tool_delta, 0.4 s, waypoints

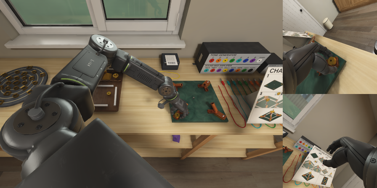R 515 253 91, 17 76 62, 20 -64 74, 28, tips 13 19 105, 20 59 105, 5 60 105, -8 34 55, -18 33 50. L 188 584 314, -1 100 2, -93 -2 37, 32, tips 13 -17 105, 20 -61 105, 5 -62 105, -9 -34 55, -18 -32 50. Base. Head 40 52. Camera 624, 0 79 61, 100 0 0

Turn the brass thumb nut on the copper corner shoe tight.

R500500500501500500500t500500500i500499500r500500499l500500500 L503499499502501459486t499492500i500509500m500503500r500501501l500500500 B500500500 E500500
